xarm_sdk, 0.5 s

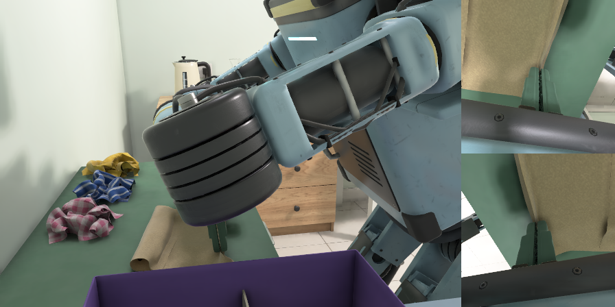R 315 -59 802, -12 0 -99, 99 -7 -12, 2. L 330 84 802, -11 1 -99, -99 7 11, 2. Base. Camera 371 716 1153, -10 -95 -28, -99 11 -4
right.set_servo_cartesian([315.3, -58.9, 801.9, -173.2, 0.4, 85.8])
right.set_gripper_position(15)
left.set_servo_cartesian([330.1, 83.5, 802.1, 173.6, -0.1, -94.1])
left.set_gripper_position(14)
base.move(0.0, 0.0, 0.0)

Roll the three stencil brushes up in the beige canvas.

right.set_servo_cartesian([284.7, -62.6, 805.2, -164.0, 0.4, 91.7])
right.set_gripper_position(22)
left.set_servo_cartesian([284.0, 80.2, 804.4, 164.2, 0.1, -88.5])
left.set_gripper_position(22)
base.move(-0.1, 0.1, 0.0)
